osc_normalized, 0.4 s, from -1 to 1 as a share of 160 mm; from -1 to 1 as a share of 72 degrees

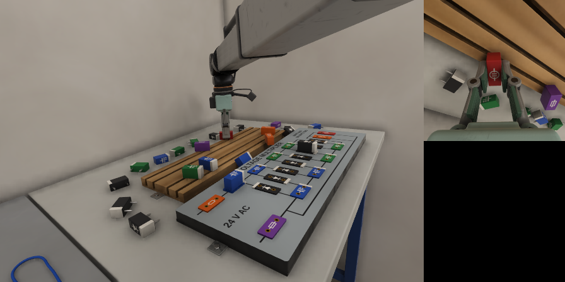R 752 -636 38, 0 0 -100, -57 82 0, 19. Base. Camera 279 -12 256, 63 -72 -30, -77 -63 -9

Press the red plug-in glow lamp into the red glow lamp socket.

[-0.017, -0.009, 0.163, -0.006, -0.008, 0.000, 1.00, 0.000, 0.000, 0.000]
